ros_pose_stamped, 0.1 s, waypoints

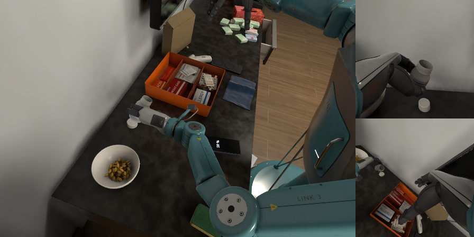R 530 -202 410, 0 0 -100, 100 0 0, 96, tips 15 -12 123, 21 106 124, 4 106 125. L 733 20 132, 66 -50 -56, -75 -43 -50, 46, tips 16 -13 124, 21 -73 125, 4 -74 125. Camera 524 443 679, 10 -62 -77, -95 -30 12
right_pose: {position: {x: 0.5302, y: -0.2017, z: 0.4105}, orientation: {x: 0.707, y: 0.707, z: 0.000, w: 0.000}}
right_gripper: {position: 0.0960}
right_thumb: {thumb_x: 0.0150, thumb_y: -0.0120, thumb_z: 0.1231}
right_index: {index_x: 0.0212, index_y: 0.1056, index_z: 0.1243}
right_middle: {middle_x: 0.0040, middle_y: 0.1063, middle_z: 0.1253}
left_pose: {position: {x: 0.7325, y: 0.0196, z: 0.1322}, orientation: {x: -0.703, y: 0.533, z: -0.471, w: 0.002}}
left_gripper: {position: 0.0458}
left_thumb: {thumb_x: 0.0157, thumb_y: -0.0127, thumb_z: 0.1242}
left_index: {index_x: 0.0214, index_y: -0.0729, index_z: 0.1252}
left_middle: {middle_x: 0.0041, middle_y: -0.0741, middle_z: 0.1251}

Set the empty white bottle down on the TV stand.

right_pose: {position: {x: 0.5302, y: -0.2018, z: 0.4102}, orientation: {x: 0.707, y: 0.707, z: 0.000, w: 0.000}}
left_pose: {position: {x: 0.7308, y: -0.0206, z: 0.1243}, orientation: {x: -0.738, y: 0.475, z: -0.470, w: -0.097}}
left_gripper: {position: 0.0315}
left_thumb: {thumb_x: 0.0163, thumb_y: -0.0260, thumb_z: 0.1226}
left_index: {index_x: 0.0210, index_y: -0.0637, index_z: 0.1234}
left_middle: {middle_x: 0.0042, middle_y: -0.0690, middle_z: 0.1240}
